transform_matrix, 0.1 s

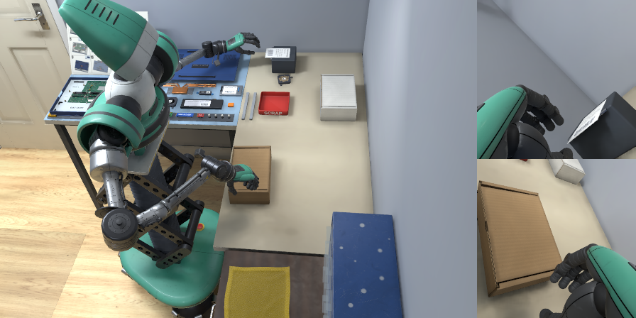R 392 -134 938, -2 -2 -100, 62 78 -3, 36, tips 15 22 124, 21 72 125, 4 73 125, -12 73 121, -27 75 109. L 300 744 899, 76 33 -56, -58 -5 -81, 31, tips 15 -24 124, 21 -70 125, 4 -70 125, -13 -70 122, -28 -73 110. Base. Camera 672 -1121 2170, -18 66 -73, 98 18 -9
right matrix: -0.781 0.624 -0.019 0.392 0.625 0.781 -0.019 -0.134 0.003 -0.027 -1.000 0.938; gripper: 0.036; thumb: 0.015 0.022 0.124; index: 0.021 0.072 0.125; middle: 0.004 0.073 0.125; ring: -0.012 0.073 0.121; little: -0.027 0.075 0.109
left matrix: 0.295 -0.578 0.761 0.300 -0.943 -0.049 0.329 0.744 -0.153 -0.815 -0.559 0.899; gripper: 0.031; thumb: 0.015 -0.024 0.124; index: 0.021 -0.070 0.125; middle: 0.004 -0.070 0.125; ring: -0.013 -0.070 0.122; little: -0.028 -0.073 0.110
base: 0.000 0.000 0.000

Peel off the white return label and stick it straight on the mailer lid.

right matrix: -0.781 0.624 -0.019 0.391 0.624 0.781 -0.020 -0.133 0.003 -0.027 -1.000 0.938; index: 0.021 0.073 0.125; little: -0.027 0.076 0.109
left matrix: 0.296 -0.577 0.761 0.300 -0.943 -0.049 0.329 0.745 -0.152 -0.815 -0.559 0.898; index: 0.021 -0.070 0.126; little: -0.028 -0.072 0.110
base: -0.001 -0.001 0.000
